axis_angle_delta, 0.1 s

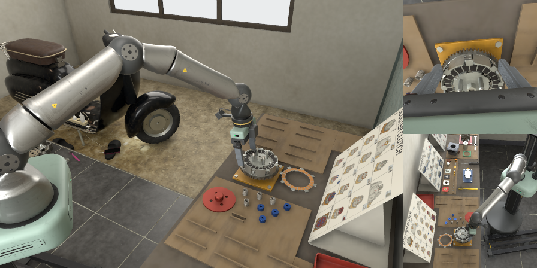R 717 52 850, 11 -13 -98, 77 64 0, 96. Base. Camera 289 -691 1506, 28 78 -56, 94 -35 -3

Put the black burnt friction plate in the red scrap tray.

position: 0.0 0.0 0.6; rotation: -0.23 -0.78 0.58 0.1; gripper: 8.6
base: 0.0 0.0 0.0
